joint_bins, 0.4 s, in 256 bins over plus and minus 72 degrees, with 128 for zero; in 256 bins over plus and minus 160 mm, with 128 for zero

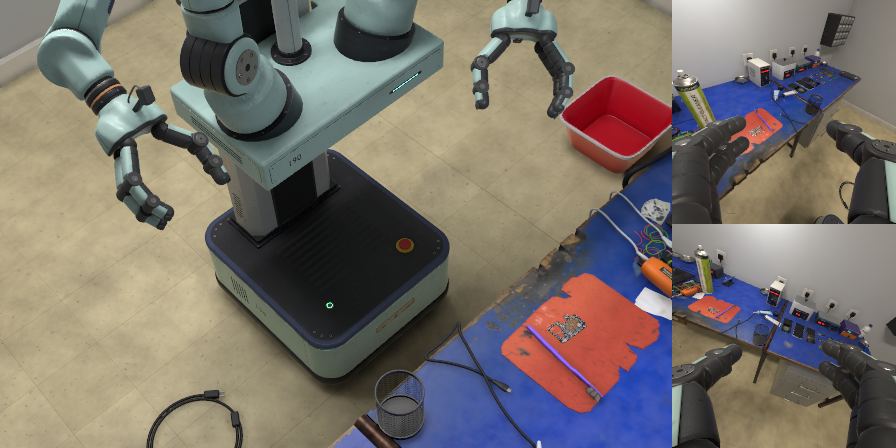R joints 71 -28 -1 134 46 70 -62, 357 -494 405, 87 4 -50, 20 -95 26, 104, tips 0 -67 177, 15 59 178, -15 59 178. L joints -17 4 -13 137 94 30 -50, 541 61 332, 59 -66 -46, -68 -72 16, 104, tips 0 67 177, 15 -59 178, -15 -59 178. Torso joints 468. Camera 1205 -855 1419, -50 37 -78, 67 74 -7

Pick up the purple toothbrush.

128 128 128 128 128 128 128 123 128 137 128 128 116 128 128 116 128 100 143 110 124 181 120 86 125 128 119 128 128 139 128 128 139 128 127
